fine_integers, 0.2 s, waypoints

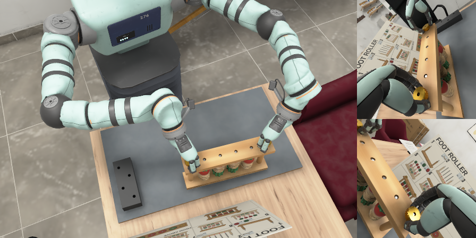R 629 -45 167, -1 1 -100, 100 6 -1, 23, tips 11 21 105, 18 57 105, 3 56 105. L 677 182 166, -1 1 -100, -43 90 1, 23, tips 15 -22 105, 18 -58 105, 3 -57 105. Camera 990 -202 1077, -47 18 -86, 43 90 -5
62936,-4476,16716,-21514,-22738,2,2257,1055,2133,10455,1802,5695,10540,286,5605,10513,67730,18240,16642,6890,-30594,-167,2264,1470,-2204,10468,1829,-5775,10545,337,-5680,10497

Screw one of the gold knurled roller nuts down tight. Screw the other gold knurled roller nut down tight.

63001,-4425,16777,-22785,-21601,-13,2471,1113,1981,10454,1798,5855,10533,293,5761,10508,67782,18225,16725,5264,-30983,-58,2367,1370,-2145,10467,1826,-5880,10547,338,-5828,10492
